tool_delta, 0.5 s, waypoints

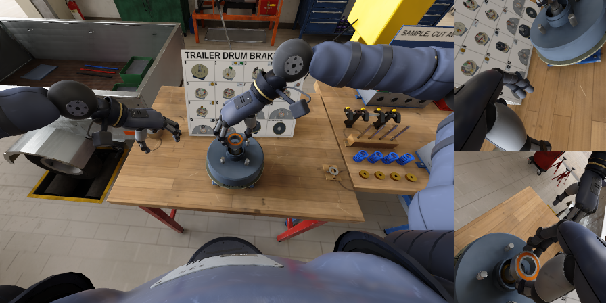R 23 365 287, 0 100 0, -98 0 -18, 38, tips 15 21 124, 24 73 125, 5 74 125, -10 43 56, -22 42 51. L -199 410 307, 0 100 0, -85 0 -53, 75, tips 15 -2 124, 24 -92 125, 6 -92 125, -10 -40 66, -21 -39 60. Base. Head -7 56. Camera 1398, 0 83 56, 100 0 0

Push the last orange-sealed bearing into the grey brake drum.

R500496512500500500485t504543482i497476493m500476491r500500500l500500500 L500500500500500500499t500500500i500500500m500500500r500500500l500500500 B500500500 E500500
